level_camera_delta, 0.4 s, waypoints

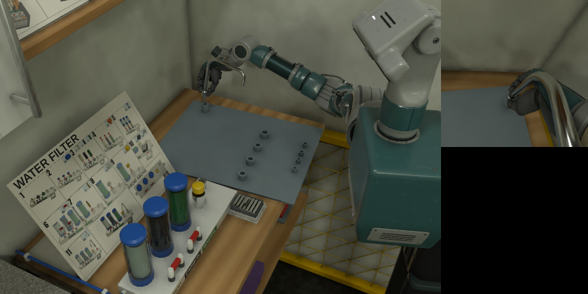R -65 869 1353, -30 92 -23, -61 0 79, 15, tips 15 30 124, 24 61 125, 6 60 125, -10 43 56, -22 42 51. Base. Camera 962, -1 64 77, 100 2 0

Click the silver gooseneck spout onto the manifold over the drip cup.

R500479491500499499485t502511497i499494498m500496498r500499500l500500500 B500500500
